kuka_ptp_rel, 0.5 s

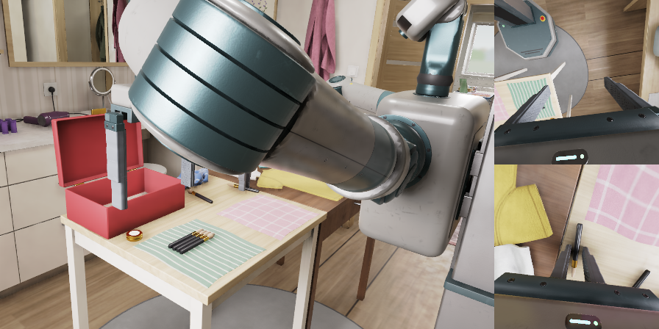R joints 96 35 -117 80 -80 68 -148, 691 -274 15, 0 0 -100, -16 99 0, 27. L joints 16 109 7 129 119 -97 38, 338 467 303, 1 0 -100, 1 100 0, 128. Torso joints 646. Base. Camera -111 859 534, 55 -78 -30, -80 -59 7

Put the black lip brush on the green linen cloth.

R: PTP_REL {A1 -0.18, A2 -0.06, A3 -0.03, A4 -0.08, A5 -0.16, A6 -0.16, A7 0.02}
R: GRIP(0.0)
L: PTP_REL {A1 -0.06, A2 0.02, A3 0.03, A4 -0.01, A5 0.00, A6 0.03, A7 -0.01}
